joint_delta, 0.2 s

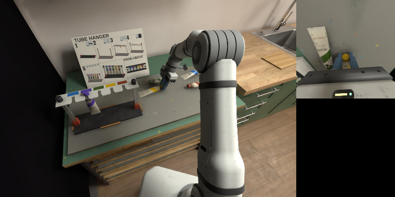R joints -17 41 86 18 60 -117, 608 230 41, -16 24 -96, -83 -56 0, 22. Torso joints 455. Base. Head 14 49. Camera -1 169 623, 64 16 -75, 24 -97 0

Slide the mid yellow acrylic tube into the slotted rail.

R500486495497518507479 B500500500
